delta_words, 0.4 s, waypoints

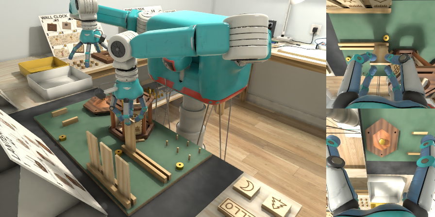R -275 318 981, 1 100 1, -100 1 1, 126, tips 0 -94 108, 94 0 109, 0 92 111, -94 0 109. L -92 379 634, 1 100 0, -100 1 2, 30, tips 0 22 123, 21 0 123, 0 -22 123, -22 0 123. Base. Camera 524, 1 48 88, 100 -2 0

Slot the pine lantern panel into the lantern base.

R right 0t500500500i500500499m500502498r500500500 L down 1 away 1 tipaway 0 close 18t500489500i489500500m500512500r512500500 B500500500
